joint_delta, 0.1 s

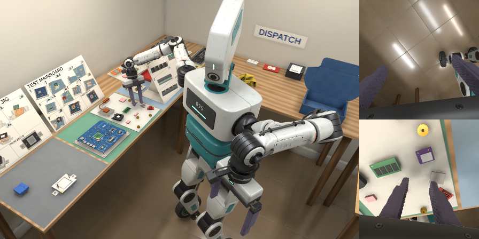R joints 82 117 -107 91 -71 76 -126, 157 -597 49, -2 29 -96, -100 -5 0, 41. L joints 1 135 8 90 135 -97 5, 362 447 415, 0 0 -100, 0 -100 0, 128. Torso joints 381. Base. Camera 767 748 1146, -44 -63 -64, -84 54 5

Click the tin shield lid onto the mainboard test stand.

R495516483476515502459500 L499500500499500500500500 B500500500
